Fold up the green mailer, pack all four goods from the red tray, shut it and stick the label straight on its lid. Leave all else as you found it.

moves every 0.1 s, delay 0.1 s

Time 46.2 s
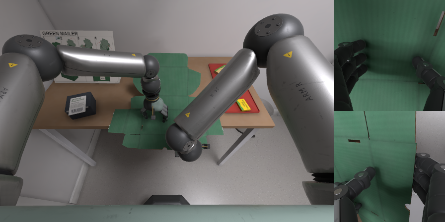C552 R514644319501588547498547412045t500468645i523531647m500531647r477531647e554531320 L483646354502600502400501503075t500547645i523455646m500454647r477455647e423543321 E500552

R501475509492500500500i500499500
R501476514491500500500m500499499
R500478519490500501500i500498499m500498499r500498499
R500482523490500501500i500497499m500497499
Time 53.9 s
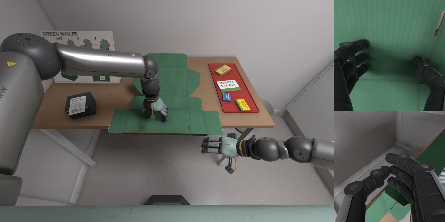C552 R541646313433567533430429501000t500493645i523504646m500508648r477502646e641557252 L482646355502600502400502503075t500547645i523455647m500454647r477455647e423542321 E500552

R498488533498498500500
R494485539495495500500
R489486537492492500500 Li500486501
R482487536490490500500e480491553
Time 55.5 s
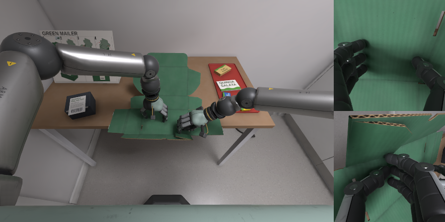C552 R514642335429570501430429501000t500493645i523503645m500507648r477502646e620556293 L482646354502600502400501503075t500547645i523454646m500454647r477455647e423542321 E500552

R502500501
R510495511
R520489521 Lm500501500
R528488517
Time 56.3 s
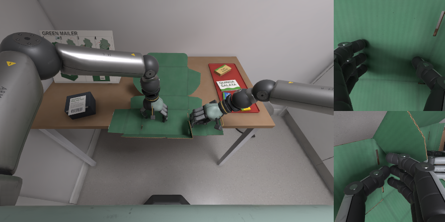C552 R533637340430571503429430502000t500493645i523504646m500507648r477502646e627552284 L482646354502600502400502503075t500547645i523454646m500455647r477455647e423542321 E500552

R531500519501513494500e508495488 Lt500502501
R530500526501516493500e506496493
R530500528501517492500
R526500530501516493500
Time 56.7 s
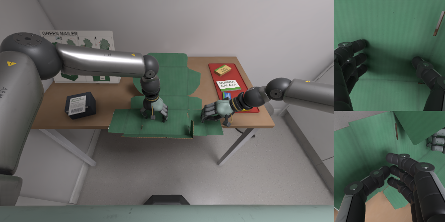C552 R547637350440577518424437518000t500493645i523504646m500507648r477502646e630550280 L482646354501600502400501503075t500547645i523455646m500455647r477455647e423542321 E500552

R522502531500514494500
R515503534499510497500 Li500486501
R509504537499506501500
R506504540498505502500
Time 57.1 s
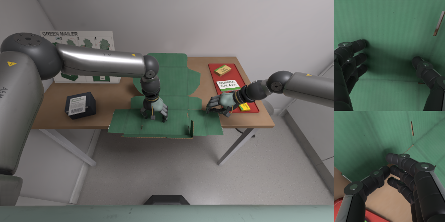C552 R554638365446580527426440530000t500493645i523504646m500507648r477502646e627551285 L482646354501600502400501503075t500547645i523455646m500455647r477455647e423542321 E500552

R505504539498505502500e481501524
R504504539498506502500
R504504538499505502500
R498504532500504503500 Lt500502500
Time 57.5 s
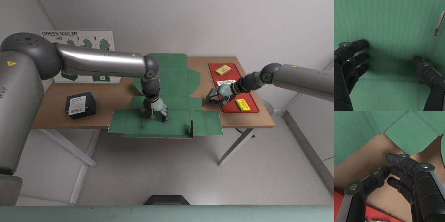C552 R557640382445579528431439537000t500493645i523504646m500507648r477502646e619553295 L482646354501600502400501503075t500547645i523455646m500455647r477455647e423542321 E500552

R489503525501504505500 Li500485501
R476502513503502507500
R468502504505501508500
R478501499504500506500
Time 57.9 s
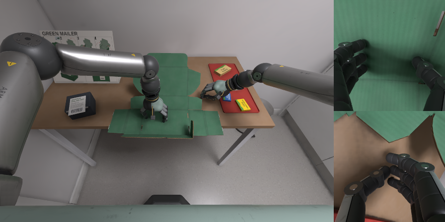C552 R548641389439572532438431537000t500493645i523504646m500507648r477502646e615558298 L482646354502600502400502503075t500547645i523455646m500455647r477455647e423542321 E500552

hold
hold
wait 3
R499501501
hold
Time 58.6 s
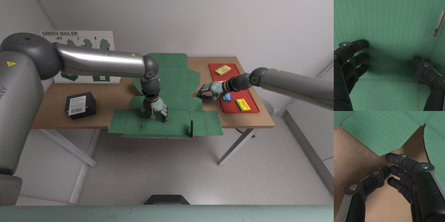C552 R546641389437570534440429536000t500493645i523504646m500507648r477502646e615559298 L482646354502600502400502503075t500547645i523455647m500455647r477455647e423542321 E500552

R498501500
hold
Li500484501
hold
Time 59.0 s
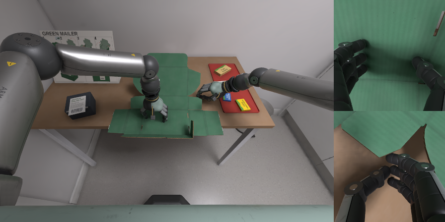C552 R546641389437570534440429536000t500493645i523504646m500507648r477502646e615559298 L482646354502600502400502503075t500547645i523455647m500455647r477455647e423542321 E500552

R500497493501499501500
R500491478502496503500e515494487
R498490467502493504500 Li500484500
R494492463501491502500
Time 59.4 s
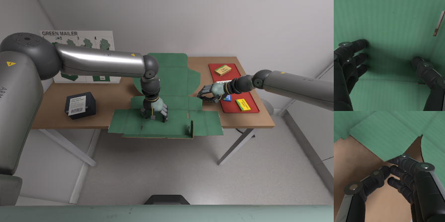C552 R546638381433567532440426531000t500493645i523505646m500507648r477502646e621557292 L482646354502600502400502503075t500547645i523455647m500455647r477455647e423542321 E500552

R487496466501488500500
R481496473502485499500
R477496478503483499500
R474495479503482500500
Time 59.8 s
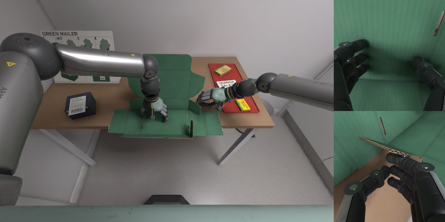C552 R538636368428567520435426515000t500493645i523504646m500507648r477502646e622556291 L482646354502600502400502503075t500547645i523455647m500455647r477455647e423542321 E500552

R472496477503484500500
R469497476502488499500
R468502482501494499500e491499510
R466508494t500502498e485504516
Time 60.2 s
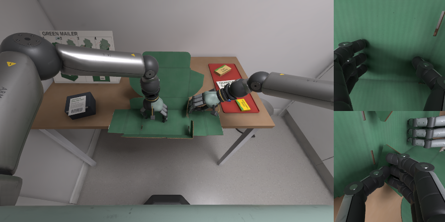C552 R526635359426567509433426501000t500493645i523504646m500507648r477501645e619555294 L482646354502600502400502503075t500547645i523455647m500455647r477455647e423542321 E500552

R467515506
R472520516
R482517516
R492510509t500502499
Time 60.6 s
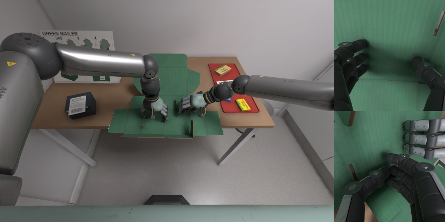C552 R514642363426567508433426501000t500493644i523504646m500507648r477502645e610559302 L482646354502600502400502503074t500547645i523454647m500455647r477455647e423542321 E500552

R499503503500500500500 Li500484500
Rr500500501
Rm500496498
R504495496
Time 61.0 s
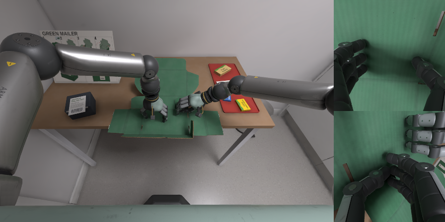C552 R514643364426567509433426501000t500493644i523504646m500507647r477502646e610560303 L482646354502600502400502503074t500547645i523454647m500455647r477455647e423542321 E500552

R512487488
R520483485m500497499 Lt500503501
R526485489
R529488497
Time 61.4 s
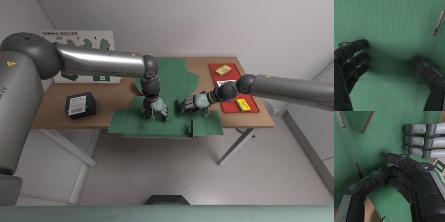C552 R522637359426567509433426501000t500493644i523504646m500507647r477502646e617556296 L482646354502600502400502503074t500547645i523454647m500455647r477455647e423542321 E500552

R532492501e513492489
R534495505e510492490
R533498507e507495492
R530493504500500498500e508492493
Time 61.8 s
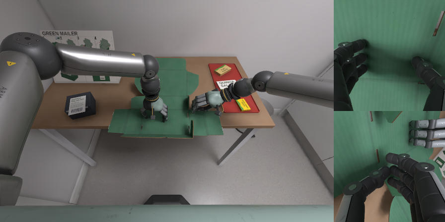C552 R536634360426567509433426501000t500493644i523504646m500507647r477502646e622553291 L482646354501600502400501503074t500547645i523454647m500455647r477455647e423542321 E500552

R525480498500500495500e510483490 Lt500504500
R519467492500500492500
R517461489499500490500 Li500484500
R512467491499500492500
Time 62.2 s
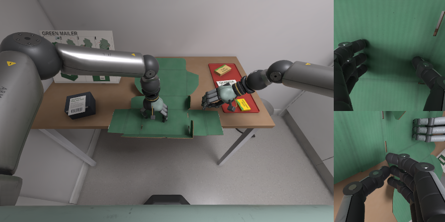C552 R546622357433574509426433501000t500493644i523504646m500507647r477502646e627544285 L482646354502600502400501503075t500547645i523455646m500455647r477455647e423542321 E500552

R505484496
hold
hold
hold
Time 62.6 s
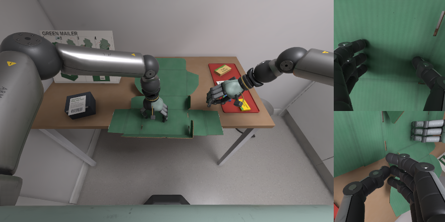C552 R548618356436576509424435502000t500493644i523504646m500507647r477502646e627542283 L482646354502600502400501503075t500547645i523455646m500455647r477455647e423542321 E500552

R493500499500499496500t500501500i500501500m500498499r500501500 L499503497
R486500498500499493500t500499500i500502500m500499499r500503500 L498491496t500501500i500493501m500502500r500502500
R482498496500500492500t500494500i500506500m500505499r500508500 L494476493503499497500t500495500i500502500m500505500r500505500
R483497494500500492500t500496501i500503501m500502500r500505501 L487463488505499492500i500503500
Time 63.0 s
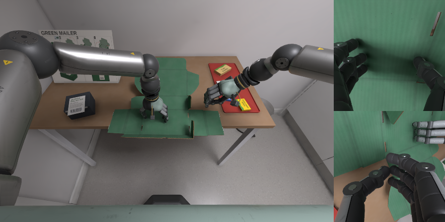C553 R543618354442581508419442501000t500491644i523506646m500508647r477505646e624539285 L481641352503600503400503502074t500548645i523447647m500457647r477457647e418539318 E500552

R482497493500500492500t500494501i500506501m500505500r500507501 L481457481506499489500i500503500m500505500r500505500
R483498495499500492500t500497501i500503501m500502500r500504500 L478458478506499487500i500504500m500505500r500505500e440484472
R483499497499500492500t500494500i500506500m500505500r500506500 L477464476505499485500m500505500r500505500
R484500497500500492500t500498500i500502500m500501500r500502500 L477474474504499484500t500497500i500504500m500505500r500505500
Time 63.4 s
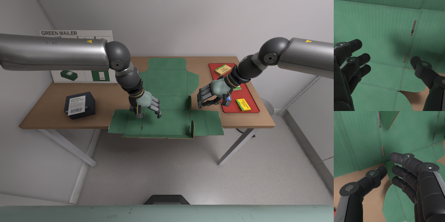C553 R537618353452587507413452502008t500486645i523511647m500512647r477511647e619536292 L473624344522597512402522502064t500544645i523451647m500462647r477463647e393533307 E500552

R484500496500500492500t500496500i500504500m500504500r500504500e480489517 L475487469504499483500t500496500i500504500m500505500r500505500
R484500496500500492500t500499500i500502500m500501500r500502500e478486517 L473497463504499483500t500496500i500504500m500505500r500505500
R484499496499500492500t500496500i500505500m500504500r500505500e478490517 L472503460504498483500t500495500i500504500m500505500r500505500
R484500496499500492500t500499500i500502500m500501500r500502500e477492517 L472505460503498483500t500495500i500504500m500505500r500505500
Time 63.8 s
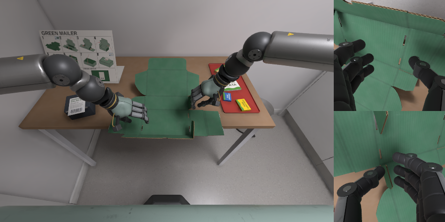C553 R531618352463593506407463502014t500483645i523515647m500515647r477515647e612531298 L463621329545587519411545502055t500540645i523455647m500468647r477468647e366541282 E500552

R484500496500500492500t500496500i500504500m500504500r500504500 L472506460503498483500t500495500i500504500m500505500r500505500
R485499496500500492500t500499500i500501500m500501500r500501500 L473506460503498482500t500495500i500504500m500505500r500505500
R485499496499499492500t500495500i500504500m500504500r500504500 L475508463504498483500t500495500i500505500m500505500r500505500
R485499496499499492500t500499500i500501500m500501500r500501500 L478512468503498485500t500495500i500505500m500505500r500505500
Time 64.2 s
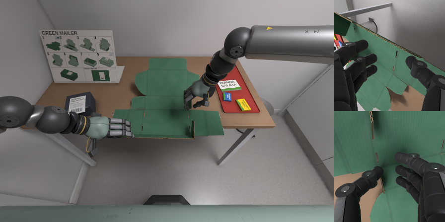C553 R524618351474596505403474502020t500480645i523518647m500518647r477518647e601527305 L452623313565572525425566502044t500535645i523460647m500474647r477474647e352552245 E500552

R485500497500500492500t500496500i500504500m500504500r500504500 L486522481502498492500t500495500i500505500m500505500r500505500
R485501497500500492500t500499500i500501500m500501500r500501500 L495532493t500494500i500505500m500505500r500505500
R486502497500500492500t500496500i500504500m500504500r500504500 L500537500501499501500t500494500i500505500m500505500r500505500
R486504497499500493500t500499500i500501500m500501500r500501500 L501538502t500494500i500506500m500505500r500505500
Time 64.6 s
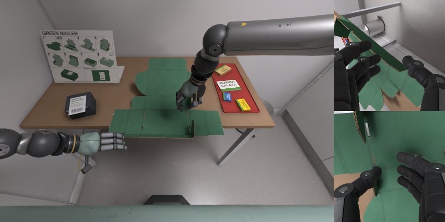C553 R517619350486599504401486502025t500478645i523521647m500521647r477521647e589524311 L448635309569567528430571502032t500529645i523466647m500479647r477480647e351554239 E500552

R485515497500500493500t500496500i500504500m500504500r500504500 L501535508501499501500t500494500i500506500m500505500r500505500
R485530497500500493500t500493500i500507500m500507500r500507500 L501528514t500494500i500506500m500505500r500505500
R486543498500500494500t500490500i500510500m500510500r500510500e467519514 L501516511t500494500i500506500m500505500r500505500
R488547499500500495500t500488500i500511500m500511500r500511500 L501506504t500494500i500506500m500505500r500505500
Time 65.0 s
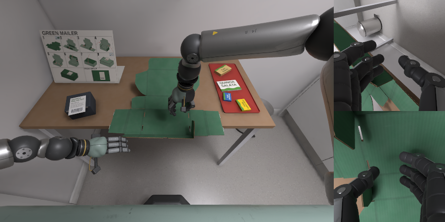C553 R511631349496600503400496502038t500472645i523527647m500528647r477528647e575529317 L448648313568567529430571502020t500523645i523473647m500485647r477485647e353556249 E500552

R492539499501500496500t500488500i500511500m500511500r500511500 Lt500494500i500506500m500505500r500505500
R495531498t500488500i500512500m500512500r500512500 Lt500494500i500506500m500505500r500505500
R499521499t500488500i500512500m500511500r500511500 Lt500494500i500506500m500506500r500505500
R500515499500500500500i500508500 Lt500494500i500506500m500506500r500505500
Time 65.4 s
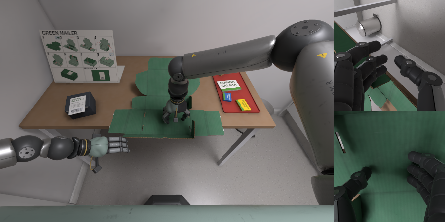C553 R508645349500600504400500502065t500458645i523540646m500541647r477541647e568537320 L448648313568567529429571502007t500516645i523480647m500491647r477491647e353556249 E500552

R501513500i500506500m500505499 Lt500494500i500506500m500505500r500505500
R501516500i500507501m500505500 Lt500494500i500506500
Ri500508501m500506500 Lt500494500i500506500
Rt500498500i500510502m500507501r500502500 Lt500494500i500506500
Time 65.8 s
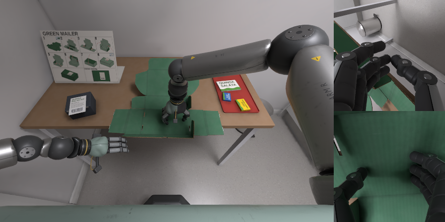C552 R508645350499600503400499502069t500454645i523539645m500541646r477544647e568539321 L448648314568567529429571502000t500510646i523487647m500495647r477496647e353557251 E500552

Rt500498500i500511502m500509501 Li500507499
Rt500497500i500513502 Li500507499
Ri500514502m500510501 Lt500497499i500501500
Ri500515502m500511501r500502500 Lt500496498i500500499m500504499r500501500
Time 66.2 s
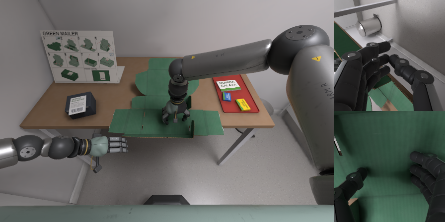C552 R508645350499600503400499502069t500455644i523540645m500541646r477545647e568539321 L448648314568567529429571502000t500508646i523493647m500493648r477496647e353557251 E500552

Rt500496501i500516502m500512501r500503500 L501499501i500499500m500504498r500501499
Ri500517502m500513501 L502499502t500496498
R501516499t500495501i500518502 Lt500496498i500501500
Rt500494501i500519502m500513501r500499500 Lt500496498
Ri500520501m500513500 Lt500496498
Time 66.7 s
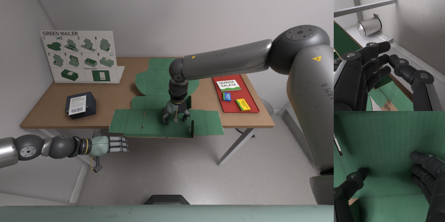C552 R508645350498600503400498502071t500455645i523540646m500544647r477547647e568539321 L448648314568567529429571502000t500507645i523493646m500493648r477497646e353557251 E500552

Rt500493501i500521501 Lt500496498m500505498r500501500
Ri500522501
Ri500524501m500501500
R503515499t500493500i500523500m500499500 Lm500504498
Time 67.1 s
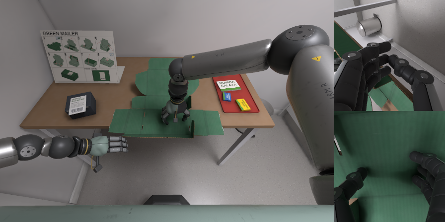C552 R508645350499600502400499502083t500454645i523539646m500555647r477546647e568538321 L448648314568567529429571502000t500507645i523493646m500493648r477498646e353557251 E500552

R504513498t500501500i500509501m500498500r500498500
R504512498t500507500i500502501m500496501r500495500
Rt500511500i500499501m500493501r500493500
Rt500507500i500500501m500494500r500496500 Lt500497498
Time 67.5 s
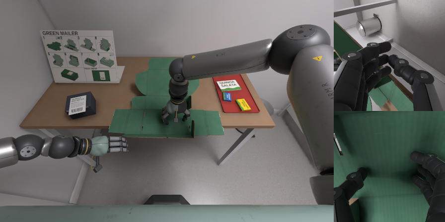C552 R508645350499600502400499502081t500455645i523541646m500554647r477544647e568538320 L448648314568567529429571502000t500506645i523493646m500492647r477498646e353557251 E500552

Rt500504500i500501501m500495500r500499500
Rt500502500i500502501m500496500r500502500 L501499500
Rt500501500i500503501r500503500 L502493510499500500500
Rt500500501m500498500 L503484525
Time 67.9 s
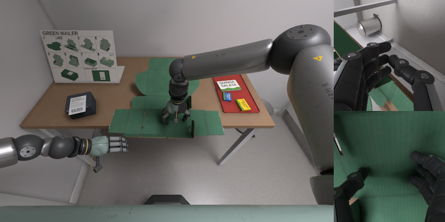C552 R508645350499600503400499502079t500456645i523541645m500553646r477541647e568538321 L448647314568567529429571502000t500507645i523493646m500493647r477498646e353556251 E500552

Rr500503500 L507480534496504501500m500504499
Rt500499500 L512480535493508501500
Rr500502500 L518482533490510500500
Ri500504502 L524485530489510500500e521492555
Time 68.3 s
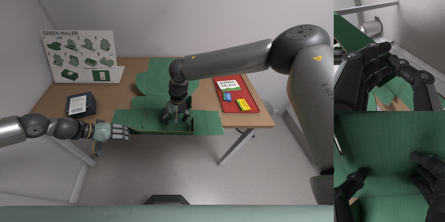C552 R508645350499600503400499502079t500455645i523541645m500552646r477543646e568538321 L452639328570569519429571502000t500507645i523493646m500493648r477499645e357555267 E500552

L528488529490510501500e526491557
Rm500499501 L530493528492508501500e529495551
Rt500499501 L533500520494505500500t500497499m500503499e527501542
L536507508e522505530
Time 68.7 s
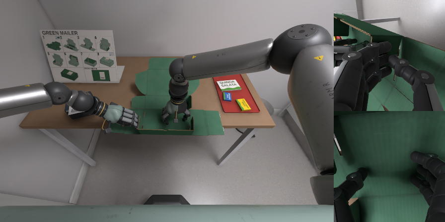C552 R508645350499600503400499502080t500455644i523541645m500552646r477543646e569538320 L464635339571571500429571502000t500507645i523496645m500493648r477499646e369552288 E500552

Rr500502500 L533515492r500499500
L526518480
L516514481t500497498
hold
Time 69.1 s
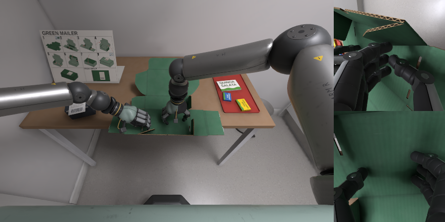C552 R508645350499600503400499502079t500455645i523541645m500553646r477545646e568538320 L476641335571571498429571501000t500507645i523495645m500493648r477498646e373556292 E500552

hold
hold
L492492511
L481485520501500501500
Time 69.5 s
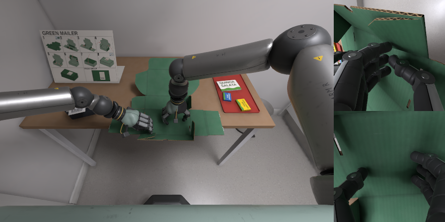C552 R508645350499600503400499502079t500455645i523541645m500552646r477545646e568538320 L476641334571571498429571501000t500507644i523494646m500493648r477498646e372556292 E500552

L472485514
L467489504
L466494498500499501500
L465496501500496502500e486493481
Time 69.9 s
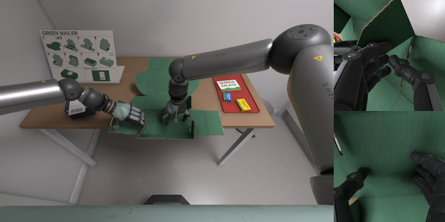C552 R508645350499600503400499502079t500455645i523541645m500552646r477545646e568538320 L463636339570571499429570502000t500507644i523494646m500493648r477498646e367553285 E500552

L467499513501491504500e490493486
L469501526501486507500
L471502532501483508500
L472503534501483508500
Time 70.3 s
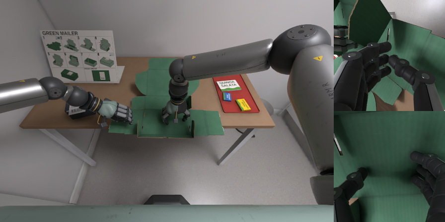C552 R508645350499600503400499502079t500455645i523541645m500552646r477545646e568538320 L449636347564576511425565491000t500507644i523494646m500493648r477498646e364551281 E500552

L476503534501485506500
L481504537501487504500t500498499
L488505538499491502500
L494505540498494500500e518501526
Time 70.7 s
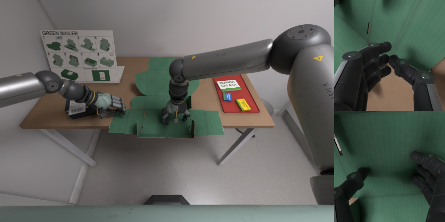C552 R508645350499600503400499502079t500455645i523541645m500552646r477545646e569538320 L439638363555580524424560475000t500507644i523494646m500493648r477498646e367551285 E500552

L497506539498495499500e520501527
L497506539499495498500
L497506540499495498500t500497499
L498505539498495498500
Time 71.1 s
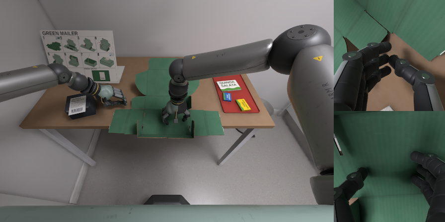C552 R508645350499600503400499502079t500455645i523541645m500552646r477545646e568538320 L437640380555580525427561468000t500507644i523494646m500493648r477498646e376553296 E500552

L504505534499496497500
L512504526501497495500
L524503513503498493500
L532501503505499492500
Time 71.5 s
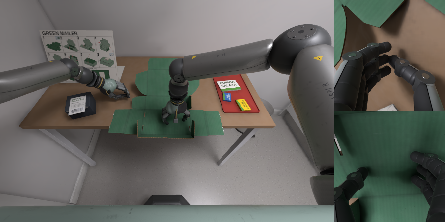C552 R508645349499600503400499502079t500455645i523541645m500552646r477545646e568538320 L440642393559576528433565464000t500507645i523494646m500493648r477498646e384558302 E500552

L522500499504499494500
L508499499
hold
hold
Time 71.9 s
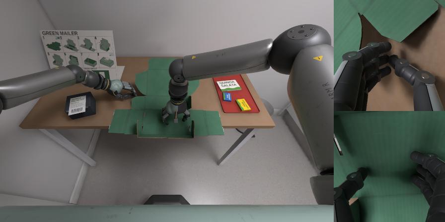C552 R508645350499600503400499502079t500455645i523541645m500552646r477545646e568538320 L447642393563571531438571466000t500507645i523494646m500493648r477498646e383561301 E500552

hold
hold
L501501499
hold
hold
L501500500
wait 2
L501494486501504498500e492495494
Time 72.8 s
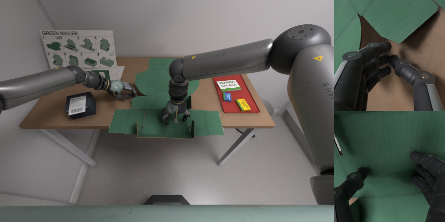C552 R508645350499600503400499502079t500455645i523541645m500552646r477545646e568538320 L447643393563571531438571466000t500507645i523494646m500493648r477498646e383561301 E500552

L501488472502507496500
L503487465502508497500
L509492463501510499500
L516491469502513500500
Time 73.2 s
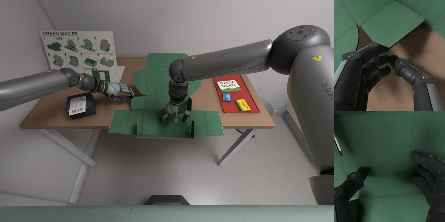C552 R508646350499600503400499502079t500455645i523540645m500552647r477545646e569538320 L448639381569567527438574474000t500507645i523493646m500493648r477498646e375558294 E500552

L521491476503516501500
L524491479503518501500
L526493479503517501500
L528496477502513501500
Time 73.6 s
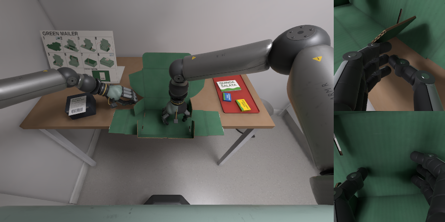C552 R508646350499600503400499502079t500455645i523540645m500552647r477545646e568538320 L457635370573567512433574493000t500507645i523494646m500493648r477498646e376555295 E500552

L530499478501509500500e506497506
L533505485501505500500e509502510
L535512495e515508514
L531520505e521513519
